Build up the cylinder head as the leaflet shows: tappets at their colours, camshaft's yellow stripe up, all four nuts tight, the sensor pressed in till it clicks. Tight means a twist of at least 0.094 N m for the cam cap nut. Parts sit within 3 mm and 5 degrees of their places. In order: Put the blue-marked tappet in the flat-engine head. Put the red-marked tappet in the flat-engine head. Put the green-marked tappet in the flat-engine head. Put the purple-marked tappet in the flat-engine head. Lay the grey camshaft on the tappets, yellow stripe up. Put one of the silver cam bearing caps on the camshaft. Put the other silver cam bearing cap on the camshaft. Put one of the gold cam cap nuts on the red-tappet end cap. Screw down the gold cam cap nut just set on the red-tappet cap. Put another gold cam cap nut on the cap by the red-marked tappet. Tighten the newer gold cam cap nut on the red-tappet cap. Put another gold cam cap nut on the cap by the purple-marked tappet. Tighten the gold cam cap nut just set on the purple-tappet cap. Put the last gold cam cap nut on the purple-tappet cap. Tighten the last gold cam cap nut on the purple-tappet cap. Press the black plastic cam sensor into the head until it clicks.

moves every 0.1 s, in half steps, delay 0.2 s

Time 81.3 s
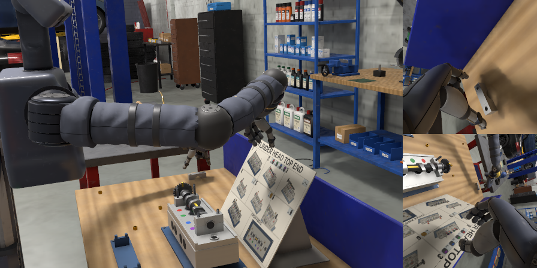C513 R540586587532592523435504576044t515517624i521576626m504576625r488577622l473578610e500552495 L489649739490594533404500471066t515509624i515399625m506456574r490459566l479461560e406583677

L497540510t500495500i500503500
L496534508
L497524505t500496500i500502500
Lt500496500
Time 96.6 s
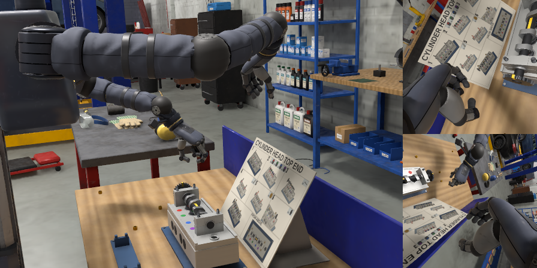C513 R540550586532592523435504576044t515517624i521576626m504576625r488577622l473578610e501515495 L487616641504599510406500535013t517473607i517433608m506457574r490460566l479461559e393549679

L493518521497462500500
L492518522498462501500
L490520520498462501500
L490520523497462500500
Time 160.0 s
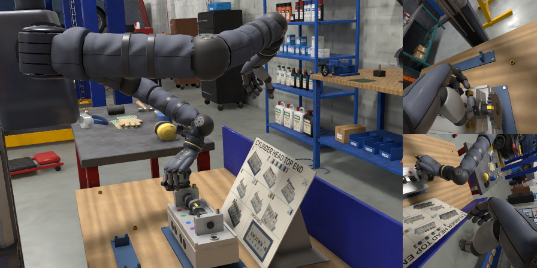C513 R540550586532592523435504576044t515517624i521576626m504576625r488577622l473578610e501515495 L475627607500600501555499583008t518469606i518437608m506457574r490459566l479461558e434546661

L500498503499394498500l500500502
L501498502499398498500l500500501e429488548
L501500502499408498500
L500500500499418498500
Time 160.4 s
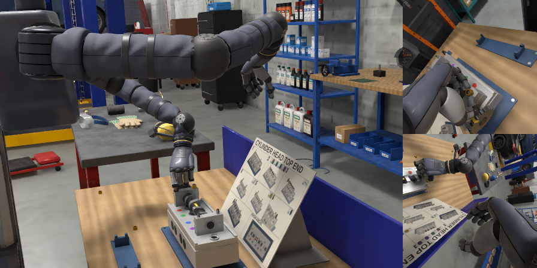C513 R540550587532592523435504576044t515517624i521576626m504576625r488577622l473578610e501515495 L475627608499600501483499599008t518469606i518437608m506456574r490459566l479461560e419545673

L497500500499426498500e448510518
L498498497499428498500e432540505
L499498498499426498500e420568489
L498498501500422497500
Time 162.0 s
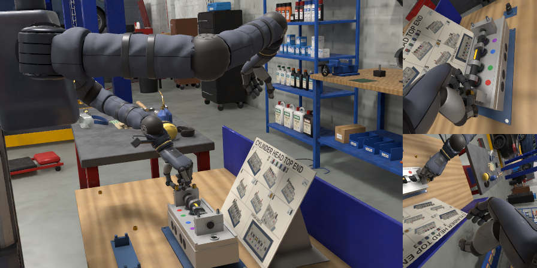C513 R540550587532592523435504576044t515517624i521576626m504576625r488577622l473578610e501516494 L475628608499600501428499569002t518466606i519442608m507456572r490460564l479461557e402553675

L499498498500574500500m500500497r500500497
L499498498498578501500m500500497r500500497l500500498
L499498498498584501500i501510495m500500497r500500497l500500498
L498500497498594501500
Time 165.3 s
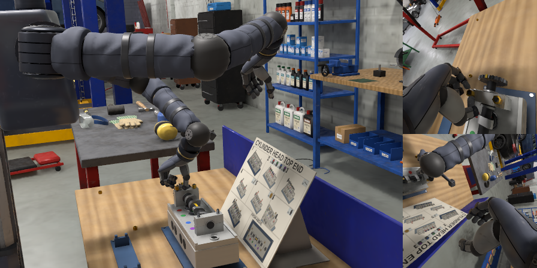C513 R540550586532592523435504576044t515517624i521576626m504576625r488577622l473578610e501515494 L474627607500600500591500458008t517470607i518437608m507457574r490459565l478461559e448545645

L503500500500388500500
L501500502500388500500
L501498502499388498500e437510565
L503498500499388498500
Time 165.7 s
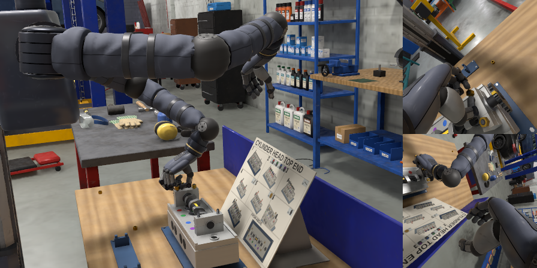C513 R540550586532592523435504576044t515517624i521576626m504576625r488577622l473578610e501515495 L474628607500600501592500538008t517470607i518437608m507457574r490460566l479461560e439549654

L503498500499388498500
L501500502499388498500e417500563
L501500504499388498500
L500500503499392498500
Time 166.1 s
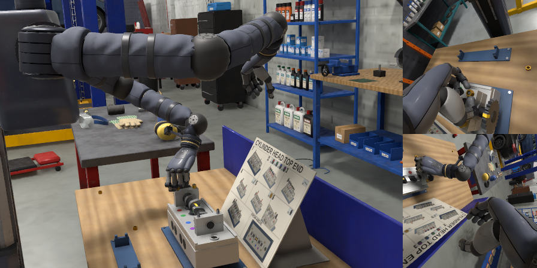C513 R540550587532592523435504576044t515517624i521576626m504576625r488577622l473578610e501515495 L475628607499600501524499597008t517470607i518437608m507457574r490460566l479461560e423550667

L498500501500402497500
L499498498500414497500e439506523
L498498497499420498500e426540502
L499500498499420498500e416564484
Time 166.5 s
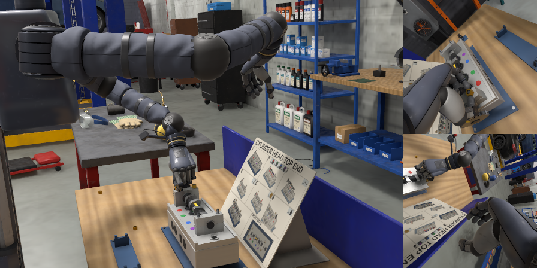C513 R540550587532592523435504576044t515517624i521576626m504576625r488577622l473578610e501515495 L475628608499600501460499592008t517470607i518437608m507457574r490460566l479461560e409549675

L498500501500416497500
L498498501502410499500
L499498498502404499500
L500500500503396498500
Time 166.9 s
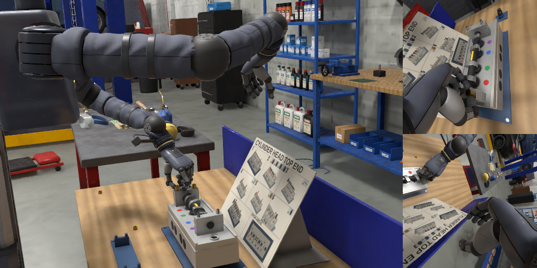C513 R540550587532592523435504576044t515517624i521576626m504576625r488577622l473578610e501515495 L475628608498600499411499545008t517470607i518437608m507457574r490460566l479461560e393562670

L500500500503390498500
L497498500503386498500
L496498498503398500500t500495500i500505500
L498498497503442500500
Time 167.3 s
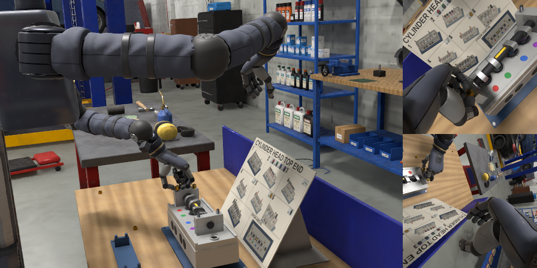C513 R540550587532592523435504576044t515517624i521576626m504576625r488577622l473578610e501515495 L474628609500600499402499478008t517470607i518437608m507457574r490460566l479461560e385580650

L500498497503488500500
L501500502503508500500t500502500i500503500
L501500502500522500500t501499498i501503498m500500499l500500499
L503500500500556500500t501495496i501506496m500500497r500500497l500500497
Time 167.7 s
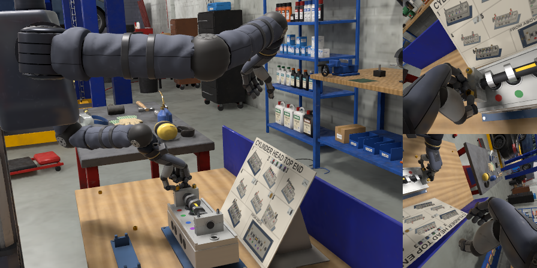C513 R540550586532592523435504576044t515517624i521576626m504576625r488577622l473578610e501515495 L474627609500600500415500447002t517466607i518441608m507457574r490460566l479461560e386584642

L502500499500590500500t501491495i502507495e503440602
L502498499500608500500m500500497r500500497
L502498496498610501500t501491496i502508496m500500497r500500497l501499498
L502498496497602500500m500500497l501499498
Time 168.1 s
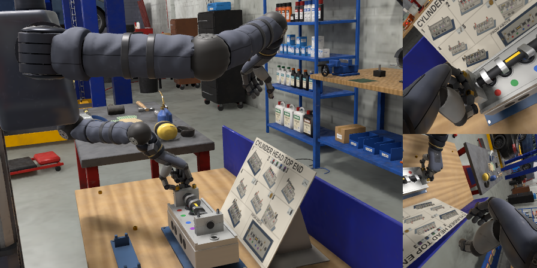C513 R540550586532592523435504576044t515517624i521576626m504576625r488577622l473578610e501516495 L474628609499600501400499502002t518466605i519442607m507456571r490460563l479461557e387574659

L499498496497594500500m500500497r500500497l501499498
L499498496497588500500m500500497r500500497l500500498
L499500496498582501500e572434530
L500500497500580500500i500509496m500500497r500499497l500500498
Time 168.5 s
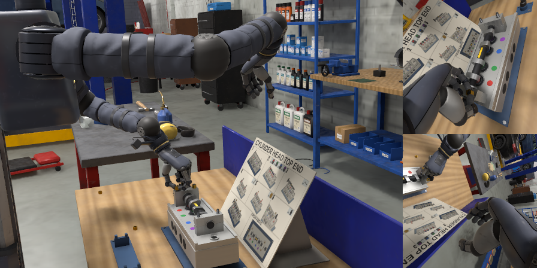C513 R540550587532592523435504576044t515517624i521576626m504576625r488577622l473578610e501516495 L475628608500600501425499567001t518466606i520442607m507456568r490460560l479460554e398558673

L500500497500580500500
L499498496498584501500
L499500496498594501500m500499498r499499499l500499499
L498500497498602501500
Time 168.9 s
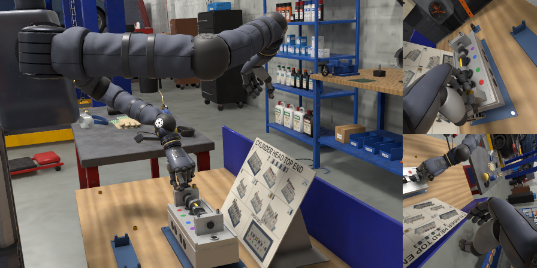C513 R540550586532592523435504576044t515517624i521576626m504576625r488577622l473578610e501515494 L475628608500600501468499595001t518466606i518442608m507456565r490459557l479460552e411551673

L498500497500608500500
L498500497500610500500r500499499l500499499
L496500498500610500500
L496500498500608500500e575486441
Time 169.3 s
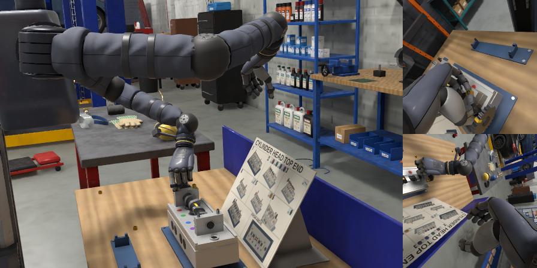C513 R540550587532592523435504576044t515517624i521576626m504576625r488577622l473578610e501515495 L475628607500600500551500586002t518466606i518442608m507455563r490458556l478458552e427552663

L496500498500608500500
L494500499502610499500e564476445
L494500499502610499500
L496500501503610500500
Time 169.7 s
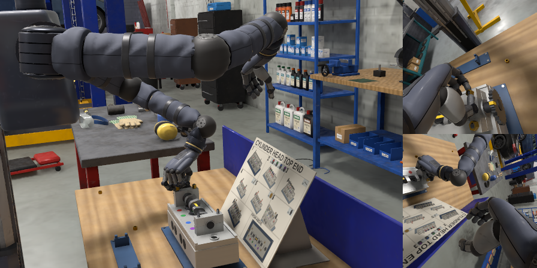C513 R540551587532592523435504576044t515517624i521576626m504576625r488577622l473578610e501515495 L474628607500600499594500533002t518466606i518442608m507455563r490457556l478458551e441549651

L496500501503610500500e533482464
L497500502500598500500t500494497i501506497
L497500502500562500500t500499499i500501499
L498500501502526499500t500501500i500499500
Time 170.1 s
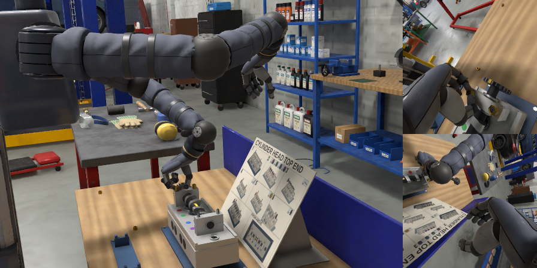C513 R540550586532592523435504576044t515517624i521576626m504576625r488577622l473578610e501515495 L474628607500600500589500455002t518466606i518442608m507455563r490457556l478458551e448545644

Lt500503500i500497500
Lt500504501i500496500
hold
Lt500501500i499497500m500500501r500500501l500500501
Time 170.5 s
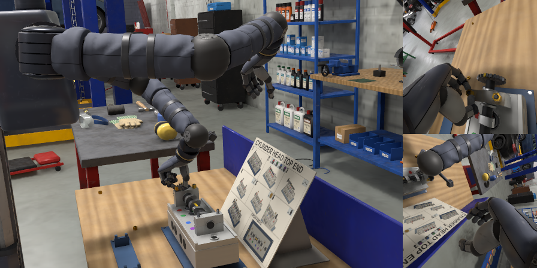C513 R540550586532592523435504576044t515517624i521576626m504576625r488577622l473578610e501515495 L473628608500600501579500439006t518469607i518440608m507455563r490457556l478458551e449544643

L499500498500488500500t499499499m500501505r500500503l501502503
L500500497499446498500m500500506r500501504l501503504
L502500499499408498500m500500506r500502507l500501503e480514520
L503500500498392501500m499500506r500500504l500501502
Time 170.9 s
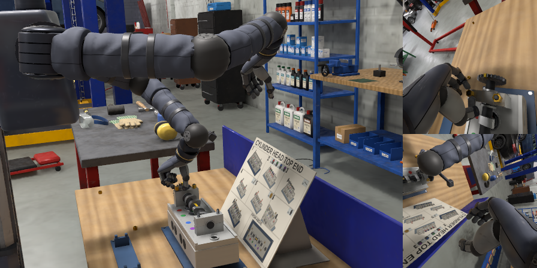C513 R540550586532592523435504576044t515517624i521576626m504576625r488577622l473578610e501515495 L473628607500600500584500445008t518470607i518437608m507456566r490458558l478459553e448545644

L503500500498390501500r500500504l500500502
L502500499500390500500m500501503r500500502e454516549
L502500499500390500500m500500502l500500502
L503498500499390498500r500500502
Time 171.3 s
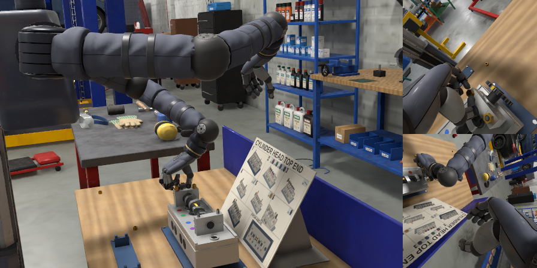C513 R540550587532592523435504576044t515517624i521576626m504576625r488577622l473578610e501515495 L474628607500600501595500531008t517469606i518436608m506457573r490459564l478460556e441549651

L502500503499390498500r500500502l500500502e428508567
L501500502499390498500r500501501
L501500502499390498500
L500498503499390498500l501500501
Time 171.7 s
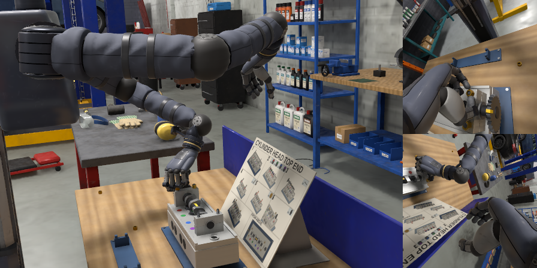C513 R540550586532592523435504576044t515517624i521576626m504576625r488577622l473578610e501516495 L475628607499600501543500590008t517469606i518436608m506457574r490459566l478460558e426551664

L500498503500392497500e423490548
L500498500500402497500
L499498498499412498500e431516516
L498500497499416498500l500501500e417552494
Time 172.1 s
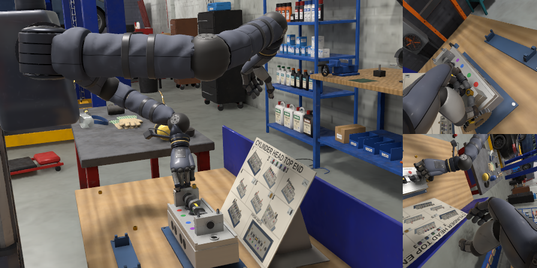C513 R540550587532592523435504576044t515517624i521576626m504576625r488577622l473578610e501515495 L475628608499600501475499597008t517469606i518436608m506457574r490460566l479460559e411550674

L497500500500416497500e416564480
L498500501500414497500
L500498500502410499500
L500498500502402499500
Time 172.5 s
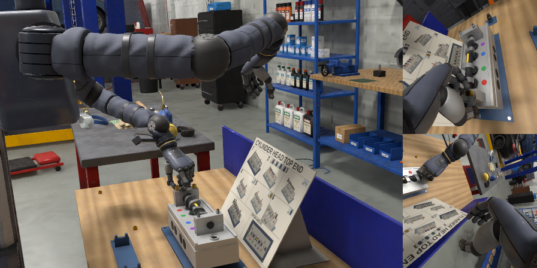C513 R540550586532592523435504576044t515517624i521576626m504576625r488577622l473578610e501516495 L475628608499600500423499564008t517469606i518436608m506457574r490460566l479461559e394561671

L500498500503394498500
L498498501503390498500
L497498500503388498500
L496498498504416499500t500495500i501505500
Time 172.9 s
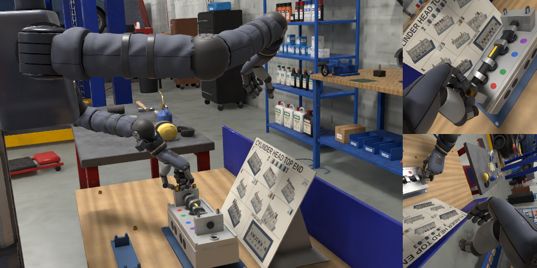C513 R540550587532592523435504576044t515517624i521576626m504576625r488577622l473578610e501516495 L474628609499600499401499485008t517469606i518436608m506457574r490460566l479461559e385578654

hold
L503498500503498500500i501505500
L503500500500510500500t500502500i500503500
L501500502500534500500t500499499i500503498m500500499
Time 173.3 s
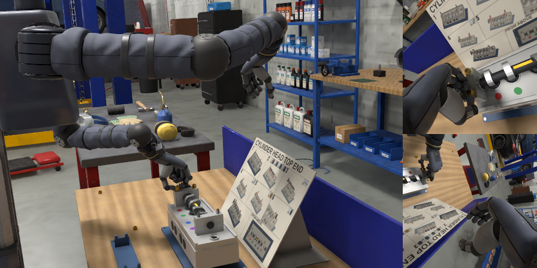C513 R540550586532592523435504576044t515517624i521576626m504576625r488577622l473578610e501516495 L474628609500600500413499451002t517466606i518440608m506456574r490460566l479461559e384585641

L502500499500572500500t501495496i501506496m500500497r500500497l500499498
L503500498500598500500t501491495i502508495l501500497
L503500498499608498500t501492496m500500497r500500497l501499497e530418609
L502498496497606500500t501491496i501509496m500500497r500500497l501499498
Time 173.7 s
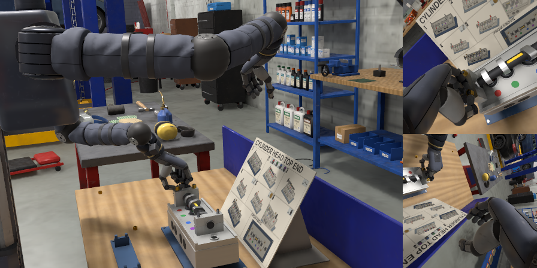C513 R540550586532592523435504576044t515517624i521576626m504576625r488577622l473578610e501516495 L474628609499600500401499485002t518466605i518442607m506456572r490460564l479461558e385577655

L500498497498598501500m500500497r500500497l501500498
L500498497498590501500m500500497r500500497l500500498
L500498497497584500500m500500497r500500497l500500498
L500500497497582500500
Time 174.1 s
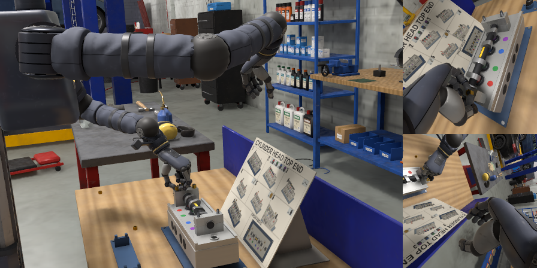C513 R540550587532592523435504576044t515517624i521576626m504576625r488577622l473578610e501516494 L475628608499600501417499556002t518466606i518442608m506456569r490460561l479460555e396560671

L500500497499586498500m500500497r500499498l500499498
L500500497500590500500
L499500496500596500500
L499500496498604501500m500499498r499499499l500499499
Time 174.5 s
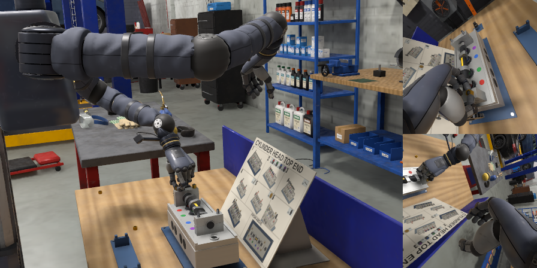C513 R540550586532592523435504576044t515517624i521576626m504576625r488577622l473578610e501516494 L475628608500600501465499594001t518466606i518442608m506456565r491460558l479460553e409554672

L498500497498608501500e585496453
L496500495500608500500
L496500495501608502500i502509495r500499499l500500499
L495500497501608502500
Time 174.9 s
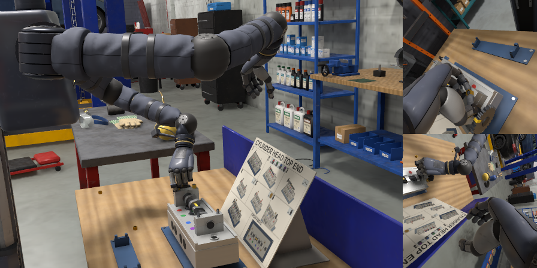C513 R540550587532592523435504576044t515517624i521576626m504576625r488577622l473578610e501515495 L475628607501600500548500588002t518466606i518442608m506455563r490459557l478458552e425553663

L496500498501608502500e571480442
L494500499501608502500
L494500499503608500500e554476450
L496498501502608499500
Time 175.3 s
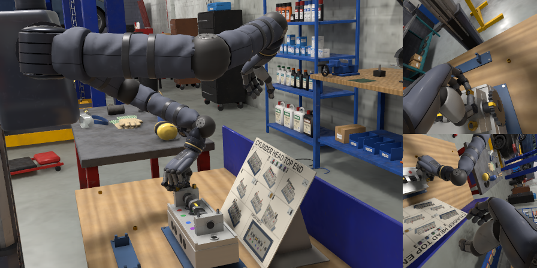C513 R540550586532592523435504576044t515517624i521576626m504576625r488577622l473578610e501515495 L474628607500600500593500537002t518466606i519442608m506455563r490458556l478458551e440550651

L496498501500608500500
L497500502501606502500t501492496i501507496r500499500
L497498502501576502500t500497499i500503499e519478488
L497498502502538499500t500501500i500499500r500501500
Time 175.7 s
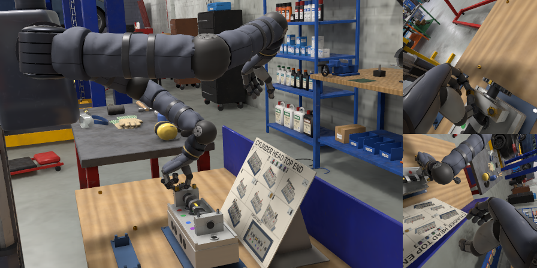C513 R540550586532592523435504576044t515517624i521576626m504576625r488577622l473578610e501515495 L474628607500600500587500451002t518466606i519442608m506455563r490458556l478458551e447546644

L498500501t500502500i500498500r500501500
L498500501500502500500t500504501i500497500
Lt500503500i500497500
hold
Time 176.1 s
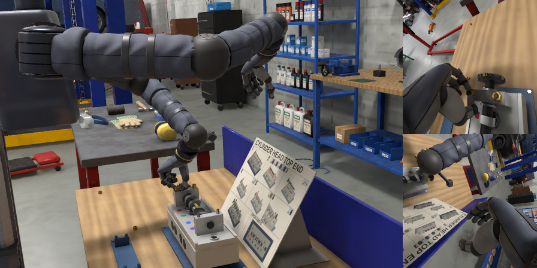C513 R540550586532592523435504576044t515517624i521576626m504576625r488577622l473578610e501515495 L473628608500600500577500437005t518468606i519441608m506455563r490459556l478459551e449544643

L500500497500496500500t500500499i500498500m500500501r500500501l500500501
L500500497500462500500t500499500m500501505r500500503l500501503
L500500497500420500500m500502507r500501503l501503504
L502500499500396500500i499499500m500502508r500501507l501502505
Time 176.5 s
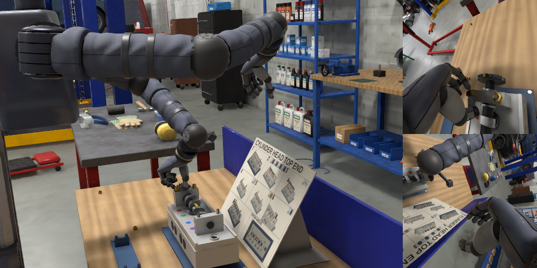C513 R540550586532592523435504576044t515517624i521576626m504576625r488577622l473578610e501515495 L473628607500600500584500445008t518470606i518438608m506456564r490459557l478459552e448545643

L503500500500390500500m500500506r500501505l500501503
L503500500499390498500m500499504r500500504l500500502e461514544
L501500502499390498500m500499502r500500502l500500502
L503500500499390498500r500500502
